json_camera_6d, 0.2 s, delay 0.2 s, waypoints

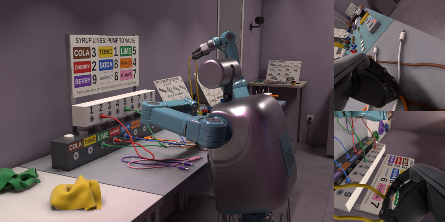R 139 -282 2069, -73 49 48, -53 4 -85, 0, tips 19 38 107, 20 52 108, 6 45 63. L 150 150 1927, -7 97 23, -45 17 -88, 0, tips 15 -41 124, 23 -52 125, 6 -52 125. Base. Camera 520, 0 -98 -18
{"right": {"position": [0.139, -0.282, 2.069], "rotation": [0.436, 0.871, -0.226, -0.528, 0.044, -0.848], "gripper": 0.000, "thumb": [0.019, 0.038, 0.107], "index": [0.020, 0.052, 0.108], "middle": [0.006, 0.045, 0.063]}, "left": {"position": [0.150, 0.150, 1.927], "rotation": [0.891, 0.168, -0.423, -0.449, 0.174, -0.876], "gripper": 0.000, "thumb": [0.015, -0.041, 0.124], "index": [0.023, -0.052, 0.125], "middle": [0.006, -0.052, 0.125]}, "base": [0.000, 0.000, 0.000]}

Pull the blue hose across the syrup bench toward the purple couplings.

{"right": {"position": [0.140, -0.289, 2.068], "rotation": [0.422, 0.879, -0.223, -0.532, 0.041, -0.846], "gripper": 0.001, "thumb": [0.019, 0.046, 0.102], "index": [0.021, 0.044, 0.103], "middle": [0.006, 0.044, 0.063]}, "left": {"position": [0.150, 0.152, 1.927], "rotation": [0.890, 0.165, -0.424, -0.450, 0.172, -0.876], "gripper": 0.000, "thumb": [0.015, -0.040, 0.124], "index": [0.023, -0.051, 0.124], "middle": [0.006, -0.053, 0.125]}, "base": [0.000, 0.000, 0.000]}
